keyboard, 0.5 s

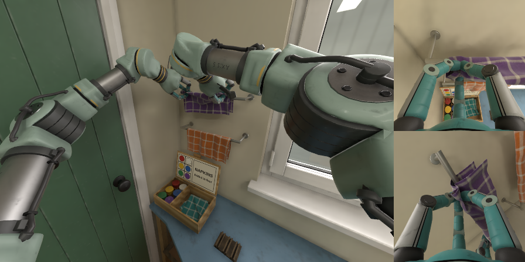R 102 41 525, 51 41 76, -83 46 31, 1, tips 0 -9 145, 8 5 145, -7 2 144. L -49 41 636, 53 42 73, 82 -45 -34, 1, tips 0 8 145, 6 -1 144, -10 -6 146. Base. Head 16 20. Camera 670, 0 35 94, 100 0 0

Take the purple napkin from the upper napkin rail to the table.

R> a18 r13 s50 k3 e1 j2 x1 L> a19 r14 s53 k2 q1 j1 x1
